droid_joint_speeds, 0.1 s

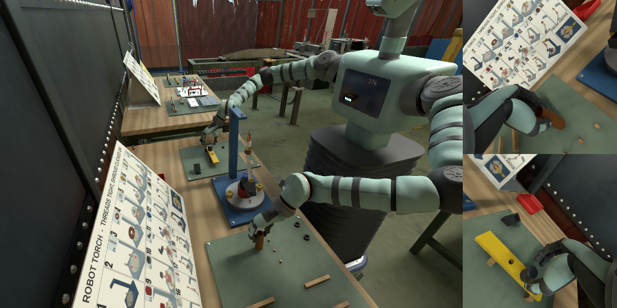R joints 50 64 -64 82 62 -45 56, 571 -357 68, 0 0 -100, 100 1 0, 34, tips 13 16 104, 20 63 105, 5 63 105. L joints 60 53 -76 91 52 -61 89, 559 216 68, 0 0 -100, -100 -2 0, 16, tips 13 -27 104, 19 -56 105, 4 -55 105. Torso joints 286. Base. Camera 781 569 624, -28 -79 -55, -95 32 1

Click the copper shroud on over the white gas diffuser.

[-0.06, -0.11, -0.01, -0.13, -0.11, 0.09, -0.02, 0.57, 0.000, 0.000, 0.000, 0.000, 0.000, 0.000, 0.000, 0.000, 0.000, 0.21, 0.19, 0.09, 0.31, 0.38, -0.25, -0.08, 0.98, 0.000, 0.000, 0.000, 0.000, 0.000, 0.000, 0.000, 0.000, 0.000, 0.000, 0.000, 0.000, 0.00]
